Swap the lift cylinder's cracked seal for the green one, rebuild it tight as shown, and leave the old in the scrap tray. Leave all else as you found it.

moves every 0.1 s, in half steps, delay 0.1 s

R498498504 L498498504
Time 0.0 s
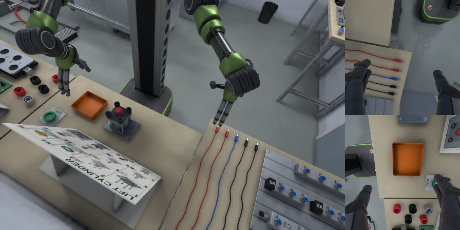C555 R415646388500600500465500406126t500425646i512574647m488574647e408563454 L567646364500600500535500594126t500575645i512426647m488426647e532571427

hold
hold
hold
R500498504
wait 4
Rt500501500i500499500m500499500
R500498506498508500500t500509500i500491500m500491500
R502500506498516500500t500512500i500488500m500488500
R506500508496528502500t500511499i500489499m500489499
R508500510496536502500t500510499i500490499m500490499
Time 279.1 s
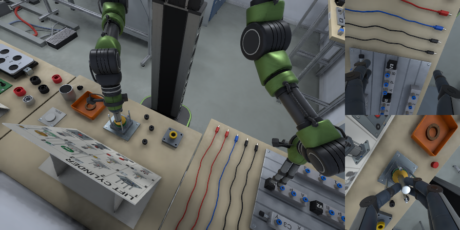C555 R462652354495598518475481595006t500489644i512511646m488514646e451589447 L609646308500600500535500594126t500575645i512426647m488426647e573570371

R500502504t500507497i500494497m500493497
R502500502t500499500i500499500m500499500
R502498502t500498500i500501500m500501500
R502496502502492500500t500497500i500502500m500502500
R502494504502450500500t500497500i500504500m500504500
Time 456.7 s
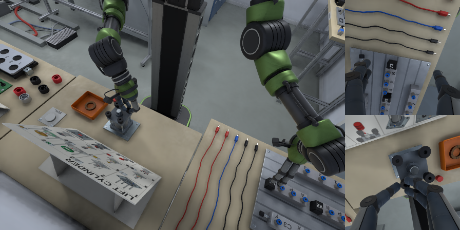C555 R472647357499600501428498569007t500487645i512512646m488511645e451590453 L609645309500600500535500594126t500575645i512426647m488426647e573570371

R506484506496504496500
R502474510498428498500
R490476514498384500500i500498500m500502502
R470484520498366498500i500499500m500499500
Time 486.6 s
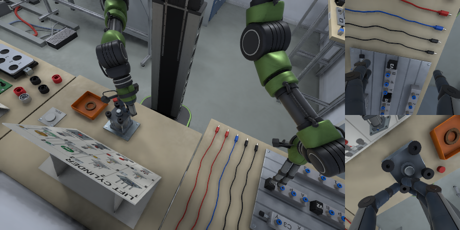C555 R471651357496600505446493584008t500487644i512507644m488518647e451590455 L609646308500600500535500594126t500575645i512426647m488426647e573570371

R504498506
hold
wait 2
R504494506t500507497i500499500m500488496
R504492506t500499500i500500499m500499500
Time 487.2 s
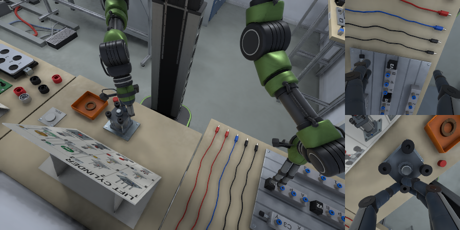C555 R471651357497600505454494589008t500487644i512507644m488518647e451590456 L609646308500600500535500594126t500575645i512426647m488426647e573570371

R504490506t500499500i500501500m500501500
R504486506t500498500i500503500m500502500
R504476506t500497500i500505500m500503499
R504464510500498500500t500491500i500513500m500506499
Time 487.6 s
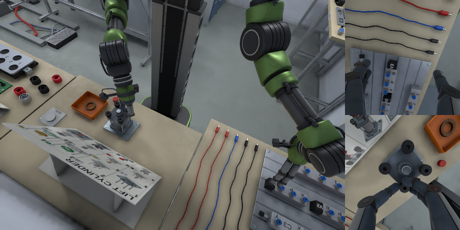C555 R471650357497600505454494589012t500485644i512508645m488521648e451590456 L609646308500600500535500594126t500575645i512426647m488426647e573570371

R496458518500488500500t500490501i500517501m500507499
R484460530500478500500t500492501i500515501m500504499
R463476556500466500500t500495501i500508502
R447496581500458500500i500502501
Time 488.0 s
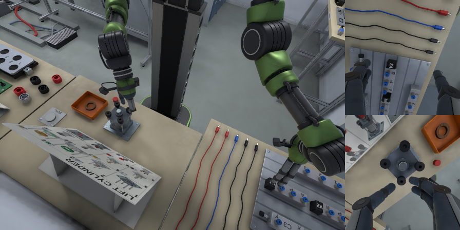C555 R471643360497600504449495586032t500476645i512524646m488527647e451590458 L609646309500600500535500594126t500575645i512426647m488426647e574570371

R437522601500454500500
R433542609500454498500m500499500
R435564607500456500500
R441580597500458500500
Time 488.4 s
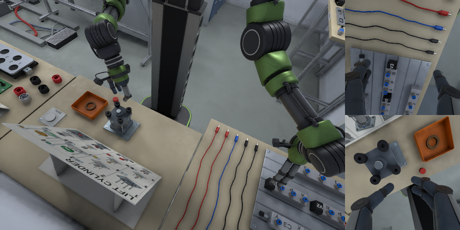C555 R461646375496600503429495570036t500473645i512526647m488527646e449590472 L609645308500600500535500594126t500575645i512426647m488426647e573570371

R451596581500460500500
R461604564500464500500
R476592540500472500500
R488572522500482500500
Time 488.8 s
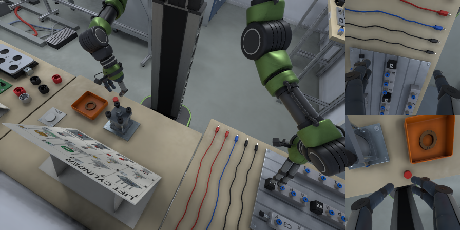C555 R452661389496600502415495552035t500473645i512526647m488526646e452589481 L609645309500600500535500594126t500575645i512426647m488426647e574570371

R494542510
hold
hold
hold
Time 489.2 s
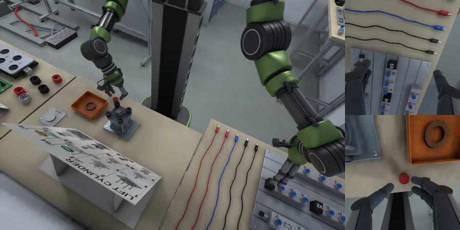C555 R451670392496600502411495545035t500473645i512526647m488526646e453589480 L609646308500600500535500594126t500575645i512426647m488426647e573570371

R494500498
R488500494
R488500492502500500500
hold
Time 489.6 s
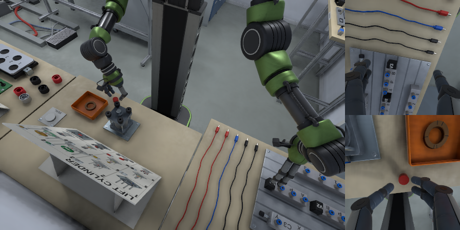C555 R450671391495600502411495545035t500473645i512526647m488526646e453589480 L609646308500600500535500594126t500575645i512426647m488426647e573570371

hold
hold
hold
hold
R500506504
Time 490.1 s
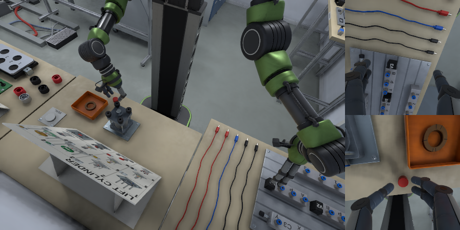C555 R449671390495600503411495545035t500473645i512526647m488526646e452589478 L609646308500600500535500594126t500575645i512426647m488426647e573570371

R500514506498500500500
R498524504
R498530504
R498524502
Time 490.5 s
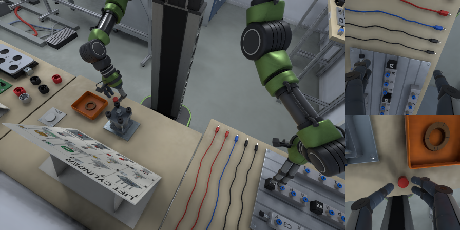C555 R449673391495600502411495545035t500473645i512526647m488526646e452589478 L609646308500600500535500594126t500575645i512426647m488426647e573570371

hold
hold
hold
R500500502t500504500i500496500m500496500
Rt500512500i500488500m500488500
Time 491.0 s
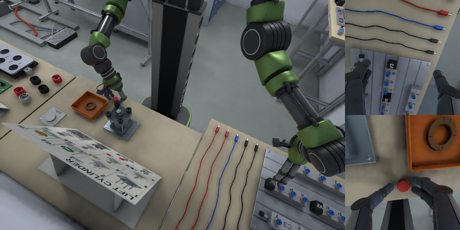C555 R449676391495600502411495545035t500473645i512526647m488526646e452590477 L609646308500600500535500594126t500575645i512426647m488426647e573570371

Rt500512500i500488500
Rt500503499i500497499m500498499
Rt500508496i500494497m500494497
Rt500516492i500488495m500488495
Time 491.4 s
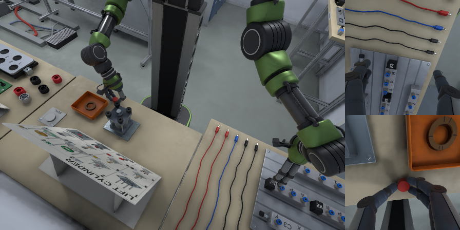C555 R449676391495600502411495545019t500481646i512518647m488518647e452590477 L609646308500600500535500594126t500575645i512426647m488426647e573570371

Rt500520491i500485494m500485494
R500494502t500518492
R504478502m500485495
R510458500t500516493
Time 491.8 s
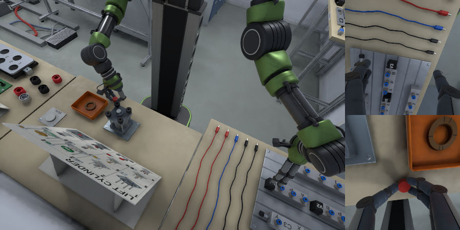C555 R449676391495600502411495545016t500484644i512517646m488517646e452590477 L609646308500600500535500594126t500575645i512426647m488426647e573570371

R520428494i500485495
R530404484
R536392466
R541392446
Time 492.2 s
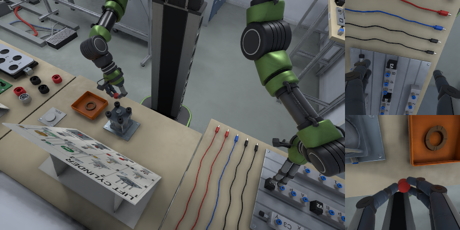C555 R452665389495600502411495545015t500484644i512517646m488517646e452589480 L609646308500600500535500594126t500575645i512426647m488426647e573570371

R543400427
R543412413t500514494i500488495m500486495
R539426398t500510496i500491496m500489496
R533442390
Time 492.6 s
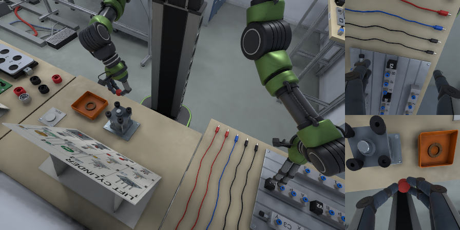C555 R460648378495600502411495545016t500484644i512517646m488517646e450590471 L609645308500600500535500594126t500575645i512426647m488426647e574570371

R519468394
R505490408
R493512438
R488520468
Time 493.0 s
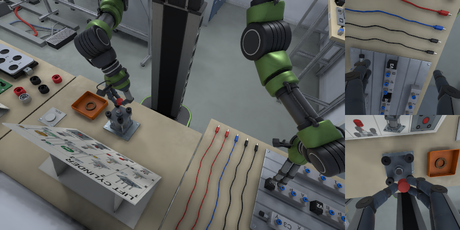C555 R464641359495600502411494545016t500484644i512517646m488517646e450590453 L609646308500600500535500594126t500575645i512426647m488426647e573570371

R490518490t500513495i500489496m500488495
hold
Rm500488496
R500500504
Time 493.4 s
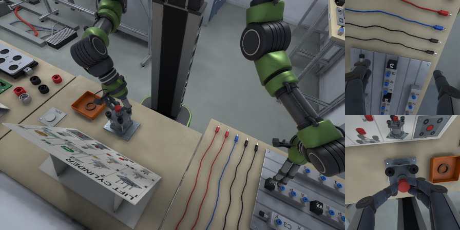C555 R463644355495600502411495545016t500484644i512517646m488517646e450589449 L609645308500600500535500594126t500575645i512426647m488426647e573570371

hold
Ri500488496m500487495
R498500502
R500504502
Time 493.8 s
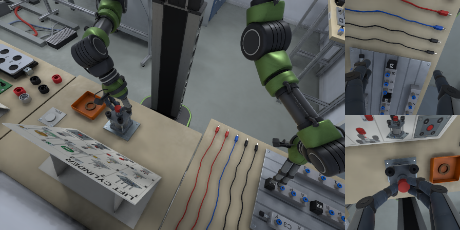C555 R463644355495600502411495545016t500484644i512517646m488517646e450589449 L609646308500600500535500594126t500575645i512426647m488426647e573570371

R500508502
R500510502
R500514502
R500516504
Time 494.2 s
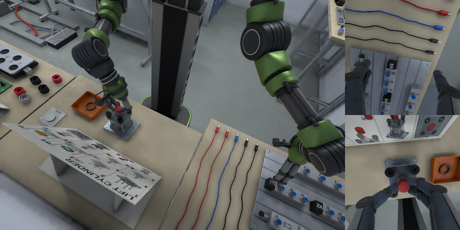C555 R463646355495600502411495545016t500484644i512516646m488517646e450589449 L609645308500600500535500594126t500575645i512426647m488426647e573570371

R500518504
R498518504t500514495
R498516502
Rt500516494i500486495m500485495
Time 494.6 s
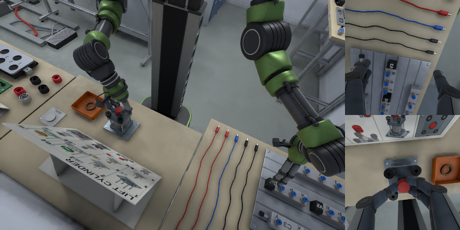C555 R463648355495600502411495545016t500484644i512516645m488517645e450589449 L609645309500600500535500594126t500575645i512426647m488426647e573570371

R498510502
R498502502
R498498502
R498494502
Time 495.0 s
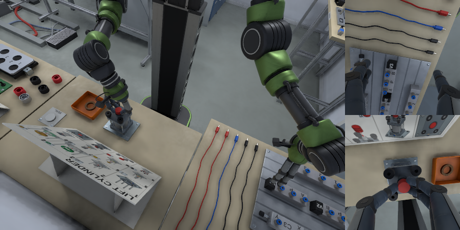C555 R463648355495600502411495545015t500484644i512516645m488517645e450589448 L609646309500600500535500594126t500575645i512426647m488426647e573570371

R498492504
R500494504
hold
hold
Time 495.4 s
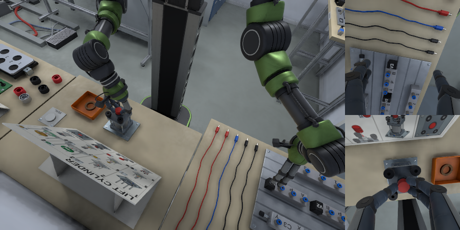C555 R463648355495600502411495545015t500483644i512516646m488517646e450589449 L609646308500600500535500594126t500575645i512426647m488426647e573570371

Rt500509497i500493498m500492498
R498500502t500501500i500500501m500500501
R498498502t500499500i500501500m500501500
Rt500497499i500502499m500502499
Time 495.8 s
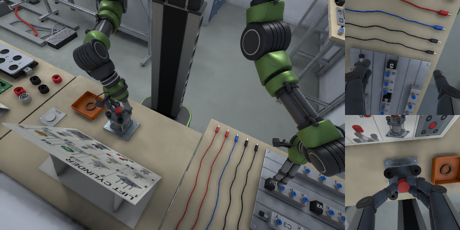C555 R463648355495600502411495545018t500482645i512517647m488518647e450589449 L609646308500600500535500594126t500575645i512426647m488426647e573570371

R498496502t500497499i500503499m500503499
R498492502t500492500i500509500m500508500
R500476502t500484501i500517500m500519500
R498458506t500483501i500517500
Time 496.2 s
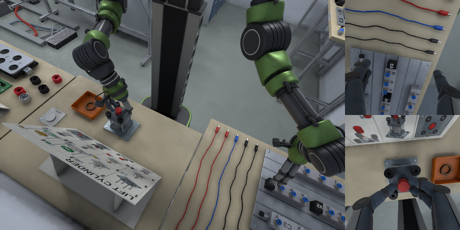C555 R463647355495600502411495545030t500476644i512523646m488524646e450589449 L609646308500600500535500594126t500575645i512426647m488426647e573570371

R496436514i500511500m500511500
R490424528
R481420550
R473426572
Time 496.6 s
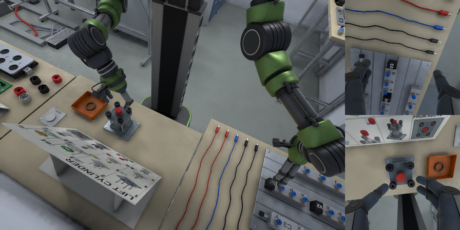C555 R462636357495600502411495545058t500462645i512537646m488537646e450589450 L609646308500600500535500594126t500575645i512426647m488426647e573570371

R467440592i500501500
R465454602
R465468604
R467480598
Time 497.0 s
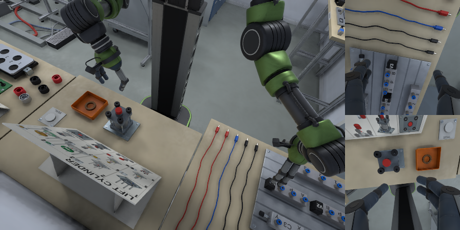C555 R457626372495600501411495545059t500461645i512537646m488538646e449590462 L609646308500600500535500594126t500575645i512426647m488426647e573570371

R473492578
R479502554
R488504530
hold
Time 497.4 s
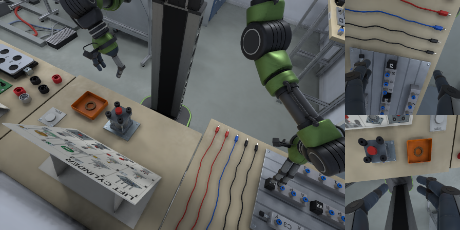C555 R452625385496600501411495545059t500461645i512538646m488538646e451590474 L609645309500600500535500594126t500575645i512426647m488426647e574570371

hold
hold
hold
hold
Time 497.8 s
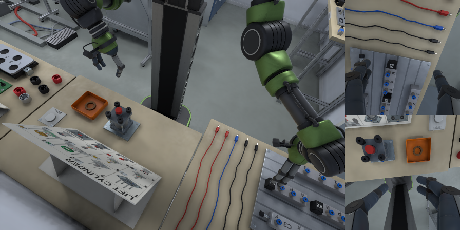C555 R452625385495600502411495545059t500461645i512538646m488538646e451590475 L609646308500600500535500594126t500575645i512426647m488426647e574570371

hold
hold
hold
hold
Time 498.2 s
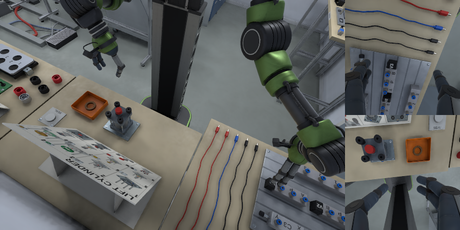C555 R452625385495600502411495545059t500461645i512538646m488538646e451590475 L609646308500600500535500594126t500575645i512426647m488426647e573570371

hold
hold
hold
hold
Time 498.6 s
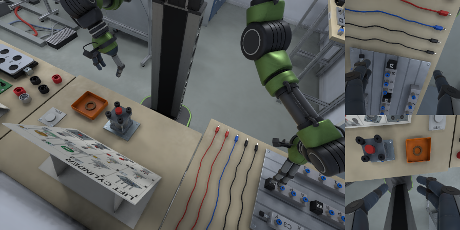C555 R452625385495600502411495545059t500461645i512538646m488538646e451590475 L609646308500600500535500594126t500575645i512426647m488426647e573570371

done
